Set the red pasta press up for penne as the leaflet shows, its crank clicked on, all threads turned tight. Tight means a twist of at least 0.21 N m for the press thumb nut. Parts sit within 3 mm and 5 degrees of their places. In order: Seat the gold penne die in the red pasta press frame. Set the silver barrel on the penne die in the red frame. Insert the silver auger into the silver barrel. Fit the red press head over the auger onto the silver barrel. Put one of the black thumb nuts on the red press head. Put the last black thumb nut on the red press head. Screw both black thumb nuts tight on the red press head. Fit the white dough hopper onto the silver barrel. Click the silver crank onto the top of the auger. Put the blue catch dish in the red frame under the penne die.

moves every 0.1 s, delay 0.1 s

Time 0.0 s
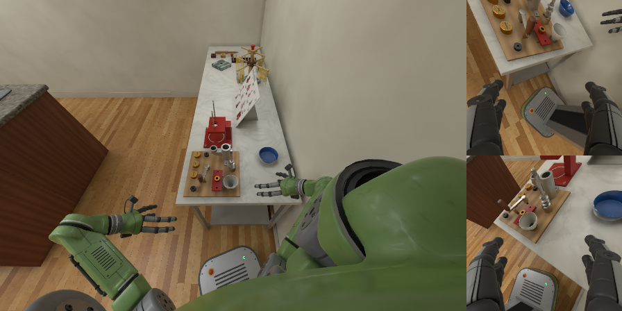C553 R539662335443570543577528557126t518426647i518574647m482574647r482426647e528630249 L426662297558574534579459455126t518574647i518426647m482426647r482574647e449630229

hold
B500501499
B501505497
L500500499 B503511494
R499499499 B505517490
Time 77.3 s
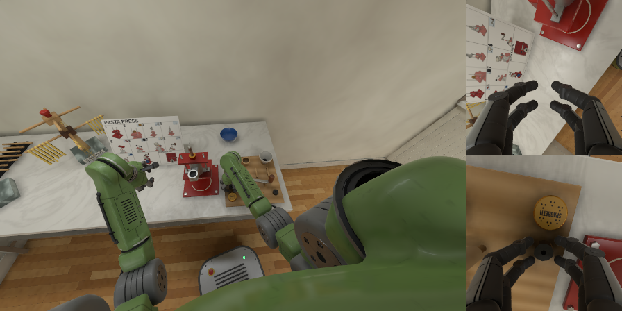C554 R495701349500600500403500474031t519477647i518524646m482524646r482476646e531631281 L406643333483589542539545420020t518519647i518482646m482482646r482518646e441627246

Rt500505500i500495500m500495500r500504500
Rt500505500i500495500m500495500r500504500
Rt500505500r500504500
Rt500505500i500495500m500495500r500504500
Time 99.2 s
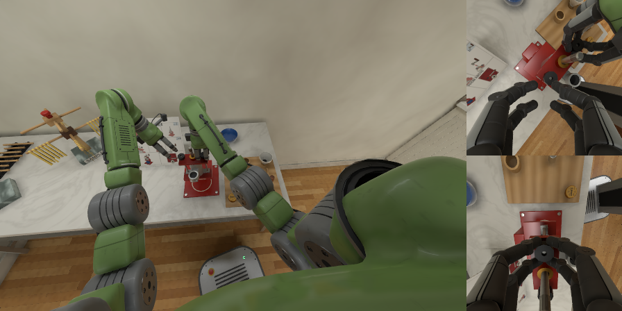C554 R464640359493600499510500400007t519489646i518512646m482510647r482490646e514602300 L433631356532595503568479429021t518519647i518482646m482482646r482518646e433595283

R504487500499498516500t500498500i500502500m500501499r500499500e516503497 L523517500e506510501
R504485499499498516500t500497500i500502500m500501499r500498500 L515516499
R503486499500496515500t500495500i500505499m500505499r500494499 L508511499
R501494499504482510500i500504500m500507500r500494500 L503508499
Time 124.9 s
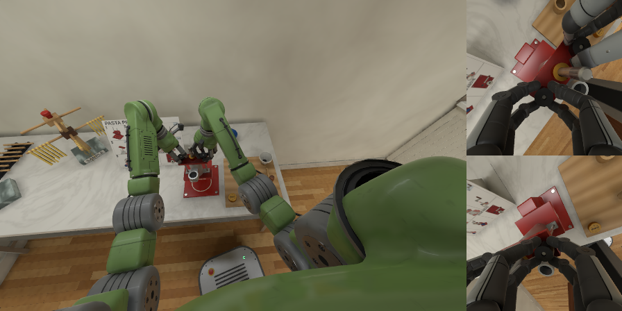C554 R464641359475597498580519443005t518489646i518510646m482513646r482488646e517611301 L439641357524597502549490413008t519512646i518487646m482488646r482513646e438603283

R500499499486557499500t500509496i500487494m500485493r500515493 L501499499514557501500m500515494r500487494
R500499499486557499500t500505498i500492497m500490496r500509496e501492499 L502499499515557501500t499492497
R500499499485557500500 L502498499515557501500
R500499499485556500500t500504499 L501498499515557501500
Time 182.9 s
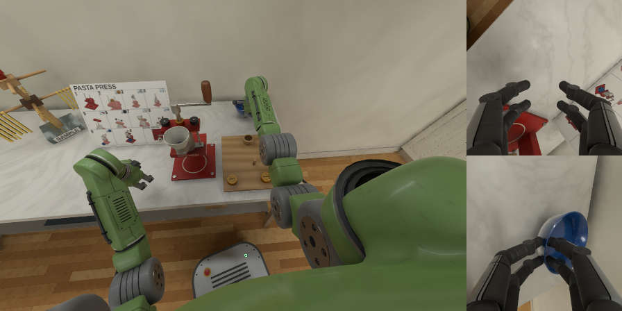C554 R517641436494587549489451586000t518491646i518507646m482508647r482492646e531593329 L403638331483589541424461552045t519531647i518470647m482469647r482530647e441623246

R494493480r500513494
R489490466502500501500
R485487454
R483486447501501500500
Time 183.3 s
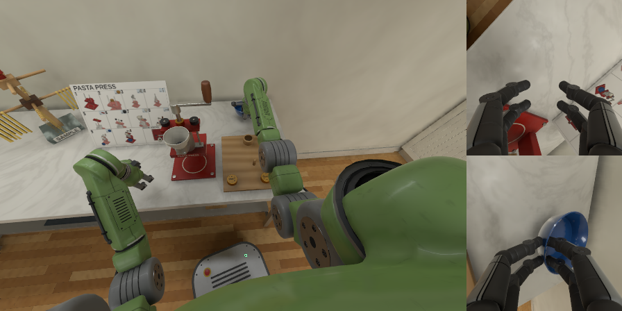C554 R515639429494586550489450586000t518491646i518507646m482507647r482492646e531597322 L403638331483589541424461552045t519531647i518470647m482469647r482530647e441623245

R482485445501502500500e496517458
R483487444501504500500
R486490443500505500500e498514457
R489492443500508500500
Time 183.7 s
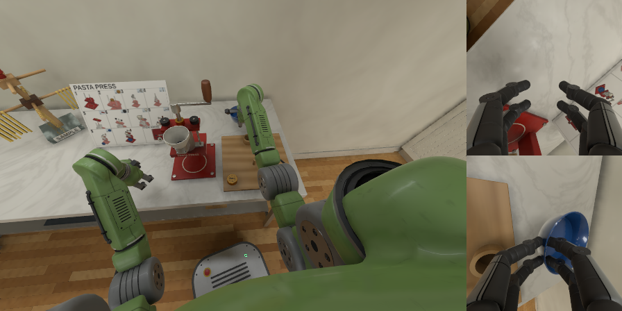C554 R508633408495585552492448585000t518491646i518507646m482507647r482492646e530603304 L403638332483589541424461552045t519531647i518470647m482469647r482530647e441623246

R491494442500511501500
R494496442500513501500
R496499441499515500500
R497500441499516500500
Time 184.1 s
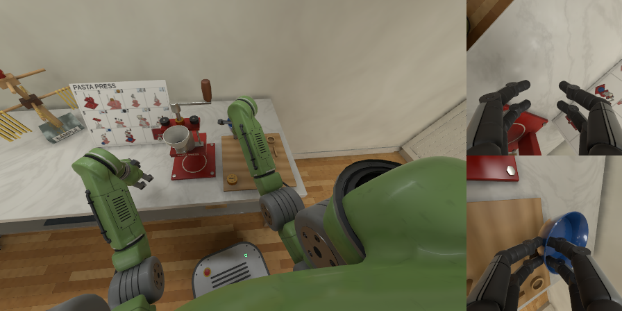C554 R505630382502585553506447585000t518491646i518507646m482507647r482492646e532608282 L403637332483589541424461552045t519531647i518470647m482469647r482530647e441623246

R497500441499517500500
R496501441499516500500
R493501442499516500500
R485502445499513500500t500507497i500488494r500512495
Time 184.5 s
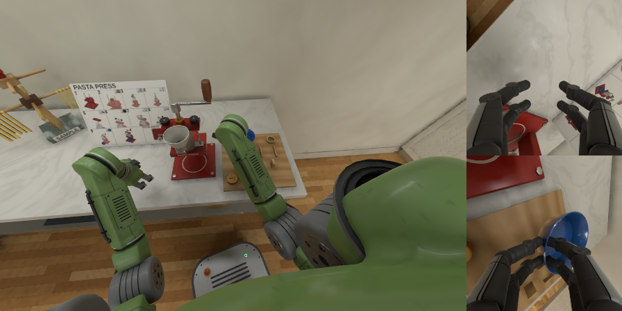C554 R503630359514585551525448582000t518491646i518507646m482507647r482491646e536611270 L403638332483589541424461552045t519531647i518470647m482469647r482530647e440623247

R475502450499508500500
R464504458499502499500
R454504469499497500500
R448505478499493500500
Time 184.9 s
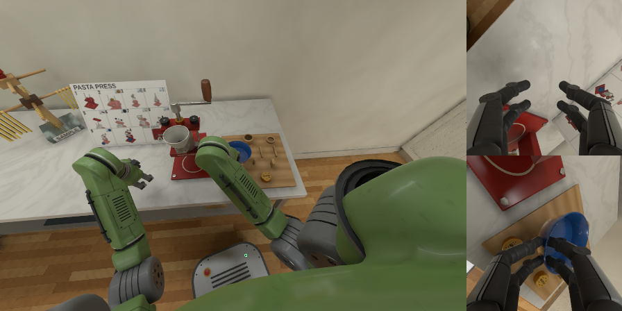C554 R494631342518585549532448579000t518491646i518507646m482507647r482491646e536612268 L403637332483589541424461552045t519531647i518470647m482469647r482530647e440623247

R445506482499490500500
R446507486499487500500
R448509489500483501500
R456512495500481501500
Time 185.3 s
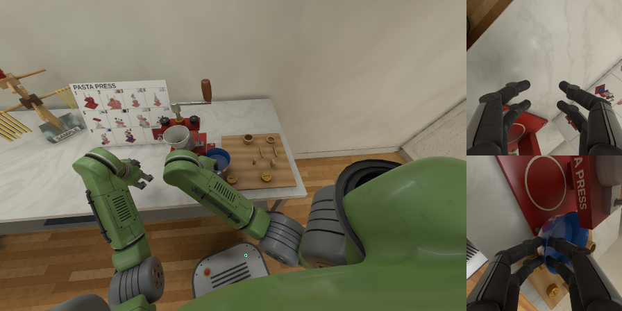C554 R473634334513586550521449583000t518491646i518507646m482507647r482491646e528610271 L403638332483589541424461552045t519531647i518470647m482469647r482530647e441623247

R465514500501480500500
R475516504501483500500
R482518504501488501500
R488517503501494501500
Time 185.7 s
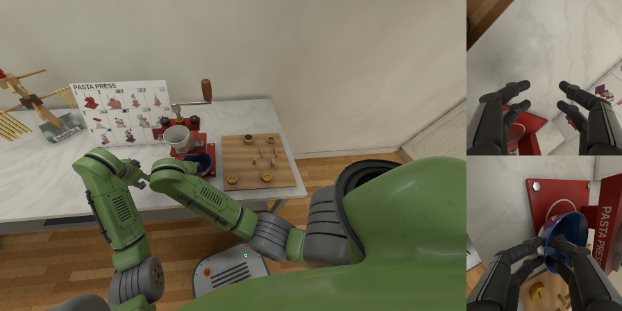C554 R456641334499586551498449586000t518491646i518507646m482507647r482491646e522615273 L403638332483589541424461552045t519531647i518470647m482469647r482530647e441623247

R492515501
R494510500
R498505500
hold
